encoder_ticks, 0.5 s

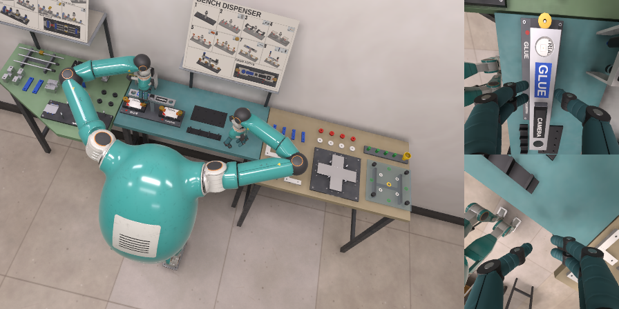R joints 91 100 -50 138 -74 89 -66, 353 -280 901, -1 -1 -100, 64 -77 0, 29, tips 0 -23 146, 12 22 147, -12 22 147. L joints 111 73 -65 112 -79 94 67, 478 183 923, 1 -3 -100, 100 2 1, 40, tips 0 29 145, 12 -28 147, -12 -28 147. Torso joints 370. Base. Camera -586 -262 2462, 49 -1 -87, 22 -97 13
3085,3181,1484,3616,1208,3064,1295,29,0,-23,146,12,22,147,-12,22,147,3307,2873,1314,3319,1153,3122,2809,40,0,29,145,12,-28,147,-12,-28,147,370,0,0,2048

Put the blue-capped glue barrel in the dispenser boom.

3085,3182,1484,3616,1208,3064,1294,28,0,-23,146,12,23,146,-12,23,146,3324,2873,1321,3311,1164,3142,2803,43,0,31,145,12,-29,147,-12,-29,147,370,0,0,2048
